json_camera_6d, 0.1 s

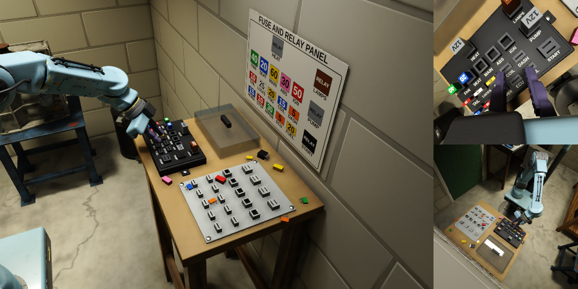R -173 -35 972, 59 65 47, -13 66 -74, 26. Base. Camera 1509, 0 -78 -63
{"arm": {"position": [-0.173, -0.035, 0.972], "rotation": [0.796, -0.381, -0.471, -0.126, 0.657, -0.744], "gripper": 0.026}, "base": [0.000, 0.000, 0.000]}

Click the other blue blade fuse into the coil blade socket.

{"arm": {"position": [-0.157, -0.018, 0.950], "rotation": [0.705, -0.187, -0.684, -0.466, 0.603, -0.647], "gripper": 0.026}, "base": [0.000, 0.000, 0.000]}
